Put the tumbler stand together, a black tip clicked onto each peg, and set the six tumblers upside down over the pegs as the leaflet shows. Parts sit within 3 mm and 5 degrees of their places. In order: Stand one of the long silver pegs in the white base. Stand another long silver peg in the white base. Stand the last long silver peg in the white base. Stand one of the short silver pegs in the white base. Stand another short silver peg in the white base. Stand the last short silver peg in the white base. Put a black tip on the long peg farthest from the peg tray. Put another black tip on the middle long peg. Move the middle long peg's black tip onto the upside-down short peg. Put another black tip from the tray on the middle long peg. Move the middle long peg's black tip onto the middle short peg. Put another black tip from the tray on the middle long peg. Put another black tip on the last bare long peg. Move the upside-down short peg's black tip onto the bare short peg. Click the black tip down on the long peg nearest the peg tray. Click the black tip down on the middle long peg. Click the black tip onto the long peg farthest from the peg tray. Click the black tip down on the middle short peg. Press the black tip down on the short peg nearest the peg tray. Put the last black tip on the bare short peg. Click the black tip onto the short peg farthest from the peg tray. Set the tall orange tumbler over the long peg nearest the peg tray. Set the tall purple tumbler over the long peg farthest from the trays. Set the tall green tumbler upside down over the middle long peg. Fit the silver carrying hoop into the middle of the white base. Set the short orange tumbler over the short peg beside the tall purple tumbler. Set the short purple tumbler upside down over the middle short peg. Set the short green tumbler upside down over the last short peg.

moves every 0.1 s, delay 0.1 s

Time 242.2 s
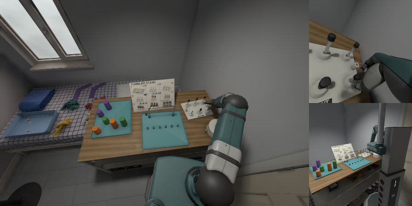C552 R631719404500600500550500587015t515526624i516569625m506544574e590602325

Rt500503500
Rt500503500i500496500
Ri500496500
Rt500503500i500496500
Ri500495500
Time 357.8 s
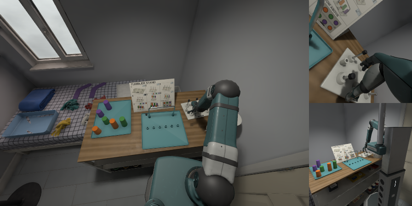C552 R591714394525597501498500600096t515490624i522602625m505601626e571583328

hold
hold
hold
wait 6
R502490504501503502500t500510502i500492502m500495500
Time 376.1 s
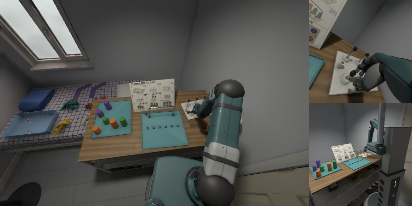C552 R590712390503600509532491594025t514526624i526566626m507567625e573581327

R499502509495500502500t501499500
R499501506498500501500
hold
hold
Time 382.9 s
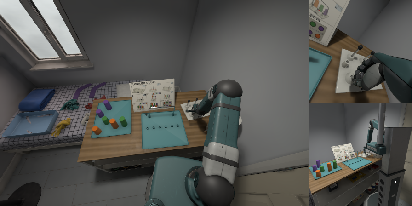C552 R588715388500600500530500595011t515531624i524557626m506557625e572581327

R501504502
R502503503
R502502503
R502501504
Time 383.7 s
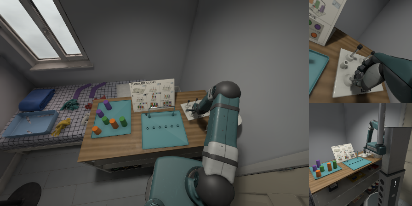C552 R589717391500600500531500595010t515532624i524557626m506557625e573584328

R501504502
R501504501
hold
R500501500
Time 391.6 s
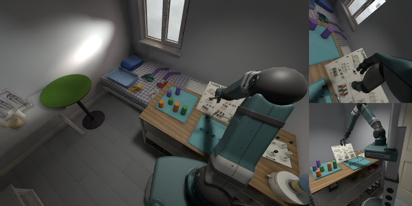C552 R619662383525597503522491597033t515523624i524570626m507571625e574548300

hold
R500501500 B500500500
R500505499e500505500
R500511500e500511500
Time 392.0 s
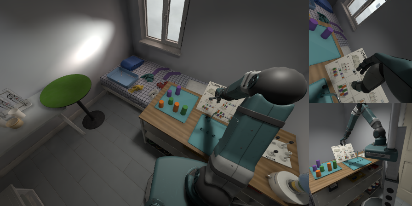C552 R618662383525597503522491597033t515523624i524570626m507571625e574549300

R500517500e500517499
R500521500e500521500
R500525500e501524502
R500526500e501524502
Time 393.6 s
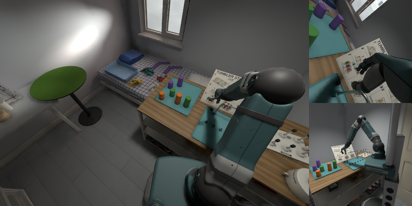C552 R618664383525597503522491597033t515523624i524570626m507571625e574550301

R500520500e500520500
R500521500e500520500
R500519500e500520499
R500515500e498518497
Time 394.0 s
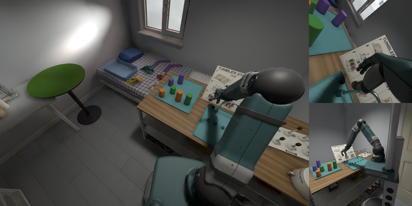C552 R618664384525597503522491597033t515523624i524570626m507571625e574549301

R500509499e498513497
R500504499
hold
hold
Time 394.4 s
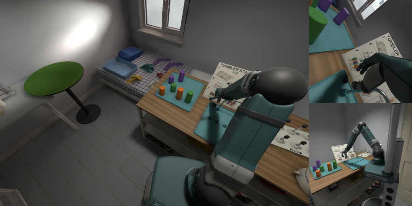C552 R618661383525597503522491597033t515523624i524570626m507571625e574548300

hold
R500501500
B501500500
B506500500
B514500500
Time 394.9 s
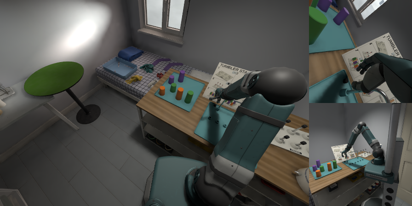C552 R618662383525597503522491597033t515523624i524570626m507571625e574548301

B515500499
hold
hold
hold
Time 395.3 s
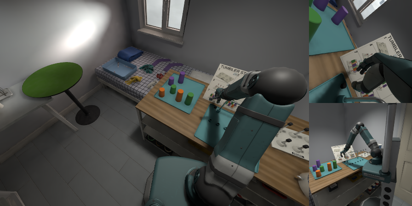C552 R618662383525597503522491597033t515523624i524570626m507571625e574548299

hold
hold
hold
hold
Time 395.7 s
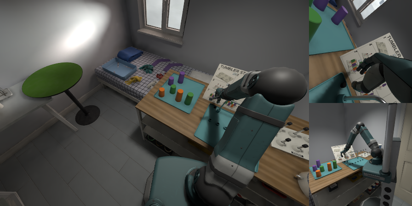C552 R618662383525597503522491597033t515523624i524570626m507571625e574548299

Rt500498501i500503501m500498499
Rt499490502i498513502m499487492
Rt500477502i497525501m498476475
Rt500473500i493526499m499478461
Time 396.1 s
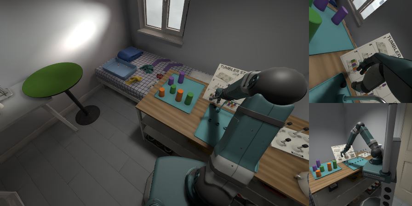C552 R618662383525597503522491597036t515520625i524575627m506567623e574548300

Rt501475497i495522496m500486463
Ri498512497m501497475
Ri497505498m501499488
Rt500497499
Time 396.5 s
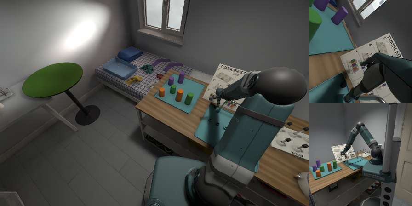C552 R618662383525597503522491597067t515491624i518602625m506544580e574548300

Rt500501500i498497500
R502505500499501501500t500512501i499488501m500500499
R506512501498502502500t500516501i500487501
R509519502498503502500t500514501i500490500
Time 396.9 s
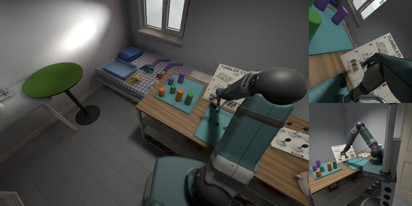C552 R619663383525597503522492597065t516492624i515600626m506544575e574549300

R510522501498503502500t500512500i500490499
R508522500t500513500i500489500
R506521499500502501500t500513500i500489500
R505518499t500511500i500488500
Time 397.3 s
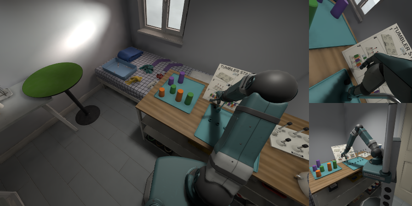C552 R622673384522598499526495596037t516512625i515583625m506544574e579556306

R504513499t500509500i500488500
R502508499t500508500i500488500
R502505499t500509500i500495500
R501503499500500500500t500503500i500495500
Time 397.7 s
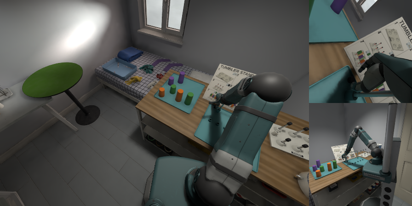C552 R624677383521598499527495596020t515522625i516570626m506544574e580558307

Rt500504500
Rt500503499i500494499m500500499
Rt499502500i499499500m501500500
Rm501500500
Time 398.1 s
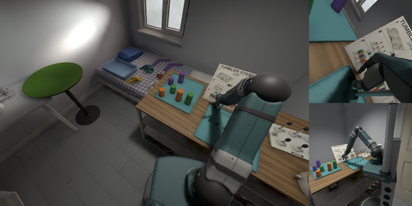C552 R624678383522598499527495596011t516528624i516564625m506544574e581558308

Rm500500501
Ri500501500
R501500500
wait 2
R500504500
R501509500
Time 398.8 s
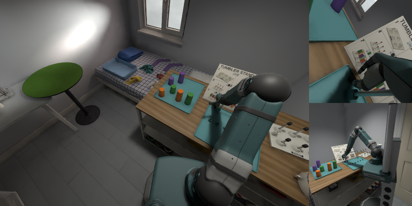C552 R624678383522598499527495596012t515528625i515566626m506544575e581559308

R501511500
R501510500
R501508500
R501507500
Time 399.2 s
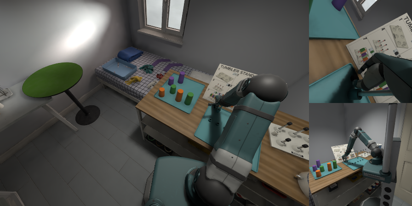C552 R624682383522598499527495596012t515528625i515566626m506544575e582561309

R501505500
R500504500500500500500
hold
R500503499
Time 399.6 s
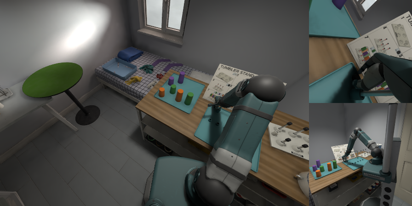C552 R625684383522598499527495596012t515528625i515565625m506544575e583562310

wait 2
R500503498t500506500i500496500
hold
R500503498t500506500i500495500
Rt500506500i501494500
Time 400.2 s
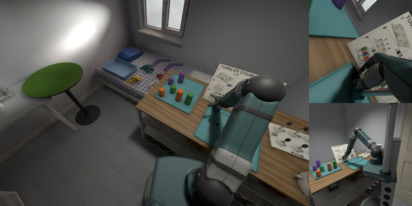C552 R625684383522598499527494596008t515532625i515565626m506544575e583562310

Rt500502499i500496499
Rt501506498i501493498m500500498
Rt501508497i502490497m500500497
hold
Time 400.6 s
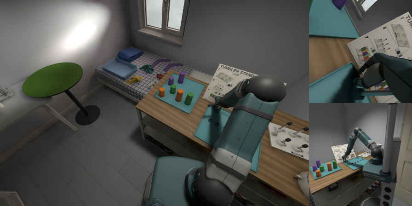C552 R625684383522598499527494596005t515534625i515564626m506544574e583562310

Rm500500497
Rm500500497
Rm500500497
Rm500500497
hold
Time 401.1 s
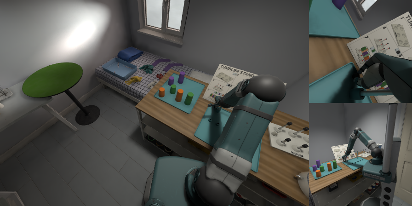C552 R625684383522598499527494596004t515535624i515564626m506544568e583562310

Ri501490497m500500497
R499501498
R498500499m500500497
R495500500
R493500501500499500500m500500497
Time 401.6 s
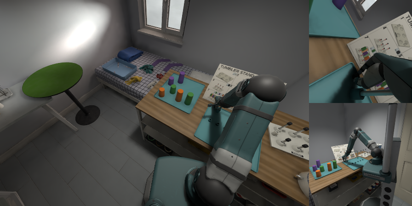C552 R625684383522598499527495596004t515535624i515564626m507544566e582562310

R491500500
R491500499500499500500
R493500499500499500500t500506498i501492498m500501499
R496500500t500504499i501494499m500501501
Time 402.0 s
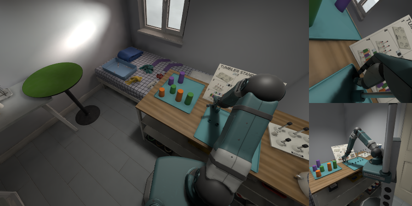C552 R621684383522598500526494596004t515534624i515563626m507544563e581561310

R497500500t500503499m500500503
Rm500499504
hold
hold
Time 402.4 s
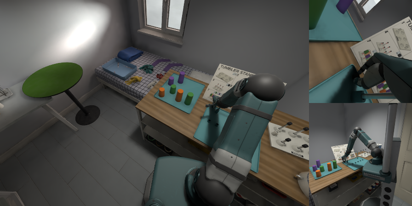C552 R620684383522598500525494597005t515534624i515564626m507544566e581561310

hold
R500498500
R499495499
R495496497499499500500m500500502
R492498495
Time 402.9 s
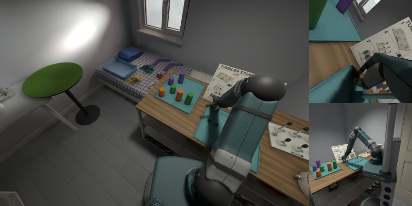C552 R620683382522598500525494597005t515533624i515563626m507544566e580560309

R492500495500499500500
R493500495
R495502497
R498503499
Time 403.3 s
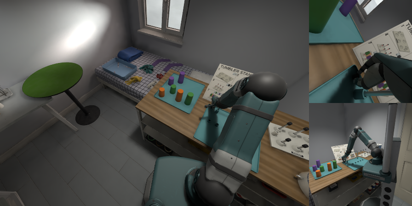C552 R617682380522598500524495597005t515533624i515563626m507544568e579558309

hold
hold
hold
R500501500
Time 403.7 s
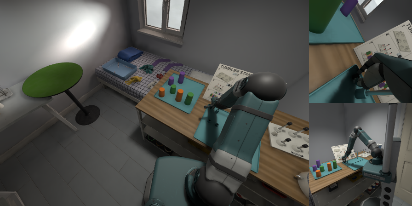C552 R616683380521598500524495597005t515533624i515563626m507544568e579559309

hold
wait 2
Rt500502499i500497499
Rt500501500i500499500
Rt500498500i500502500
